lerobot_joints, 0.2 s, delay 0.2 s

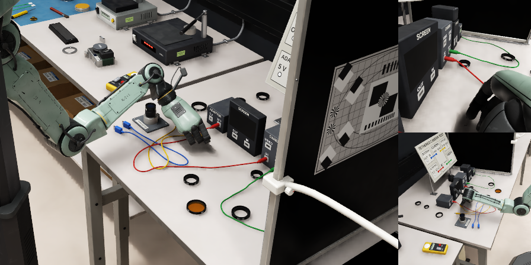R joints 33 22 87 -44 -94 109, 498 -459 25, 29 -37 -88, -79 -62 0, 21, tips 22 28 128, 23 84 130, 8 53 89, -13 49 79. Torso joints 715. Base. Camera -1091 -648 1098, 83 10 -55, 15 -99 5
{"j1.pos": 33.0, "j2.pos": 21.8, "j3.pos": 86.6, "j4.pos": -43.9, "j5.pos": -94.0, "j6.pos": 109.5, "grip.pos": 18, "thumb_x.pos": 22.0, "thumb_y.pos": 28.3, "thumb_z.pos": 128.5, "index_x.pos": 22.6, "index_y.pos": 84.0, "index_z.pos": 130.1, "middle_x.pos": 8.1, "middle_y.pos": 52.5, "middle_z.pos": 89.2, "ring_x.pos": -13.4, "ring_y.pos": 48.6, "ring_z.pos": 79.4, "t1.pos": 715.0, "forward.pos": 0.0, "left.pos": 0.0, "turn_left.pos": 0.0}

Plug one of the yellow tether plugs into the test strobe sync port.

{"j1.pos": 26.7, "j2.pos": 22.5, "j3.pos": 85.1, "j4.pos": -46.2, "j5.pos": -97.4, "j6.pos": 115.6, "grip.pos": 18, "thumb_x.pos": 22.1, "thumb_y.pos": 28.4, "thumb_z.pos": 128.5, "index_x.pos": 22.7, "index_y.pos": 84.0, "index_z.pos": 130.0, "middle_x.pos": 8.2, "middle_y.pos": 52.1, "middle_z.pos": 88.7, "ring_x.pos": -13.4, "ring_y.pos": 48.1, "ring_z.pos": 79.1, "t1.pos": 715.0, "forward.pos": 0.0, "left.pos": 0.0, "turn_left.pos": 0.0}
